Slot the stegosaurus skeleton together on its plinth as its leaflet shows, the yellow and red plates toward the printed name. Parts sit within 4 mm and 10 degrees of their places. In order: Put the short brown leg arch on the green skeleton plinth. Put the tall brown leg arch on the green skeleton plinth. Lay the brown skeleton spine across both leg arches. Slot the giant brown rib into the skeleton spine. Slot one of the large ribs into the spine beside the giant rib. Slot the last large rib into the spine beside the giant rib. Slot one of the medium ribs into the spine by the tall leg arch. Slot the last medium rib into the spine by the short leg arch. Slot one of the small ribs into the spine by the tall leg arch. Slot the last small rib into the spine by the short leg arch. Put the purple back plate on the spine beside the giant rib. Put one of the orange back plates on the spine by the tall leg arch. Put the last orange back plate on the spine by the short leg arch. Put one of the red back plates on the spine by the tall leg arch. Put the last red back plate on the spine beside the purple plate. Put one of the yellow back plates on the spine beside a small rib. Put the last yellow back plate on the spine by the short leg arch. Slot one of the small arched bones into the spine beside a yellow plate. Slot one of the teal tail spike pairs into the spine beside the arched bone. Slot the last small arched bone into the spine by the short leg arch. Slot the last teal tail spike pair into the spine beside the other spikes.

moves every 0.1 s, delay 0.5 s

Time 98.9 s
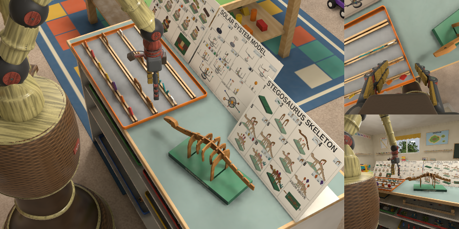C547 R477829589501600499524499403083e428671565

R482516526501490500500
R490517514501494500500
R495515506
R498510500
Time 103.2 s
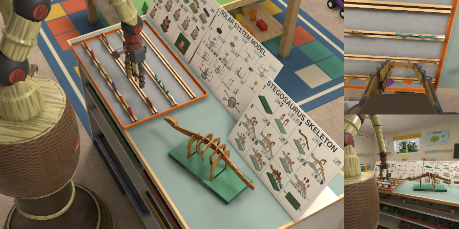C547 R463840609500600501559500419066e427677581

R529484458499481499500
R530484458499481499500
R530483457499481499500
R530483457499481500500
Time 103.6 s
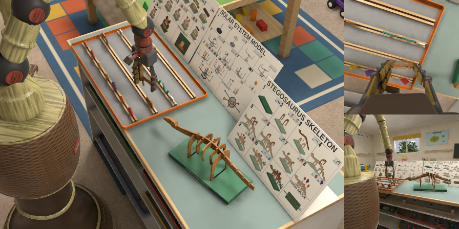C547 R475834593499600501578501437066e429674569

R530483458499481500500
R530484458499481499500
R529484458499481499500
R529484457499481499500
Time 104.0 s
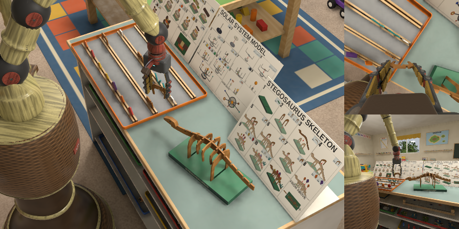C547 R490827574500600500593500464066e432672558

R530484457499481499500
R530485457499481499500
R530486458499481499500
R529486458499481500500
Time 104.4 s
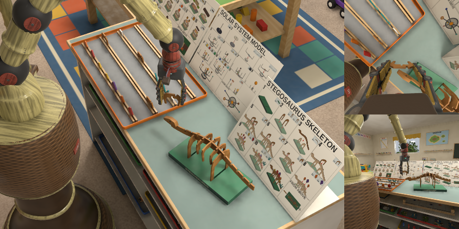C547 R502820556500600500600500491066e435672548

R529486458499481500500
R529486458500481499500
R529487458500482499500
R529488458499482499500
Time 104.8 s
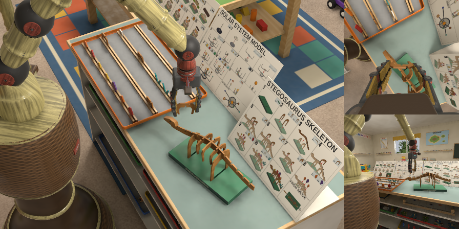C547 R516815539500600500598500519066e438674539

R529491458499481499500
R528496459500481499500
R526504461500483499500
R522513466500485499500
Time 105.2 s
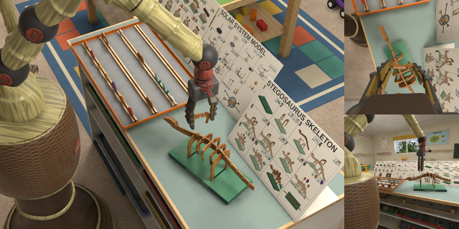C547 R528809521500600500589500545066e443678530

R516523475499489499500
R509528485499493499500
R503526493
R500518498500499499500
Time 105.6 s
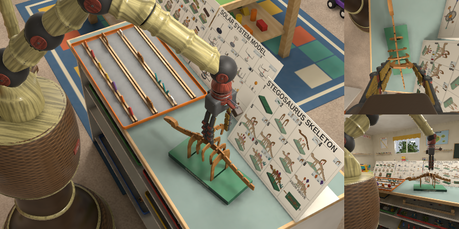C547 R539809507501600500576500565066e450686522

R499510500
R498505500
R499502500
hold
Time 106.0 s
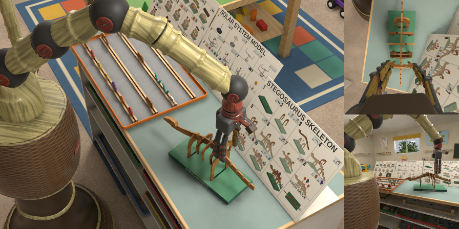C547 R545821499501600500567500574066e456695518

hold
hold
hold
hold
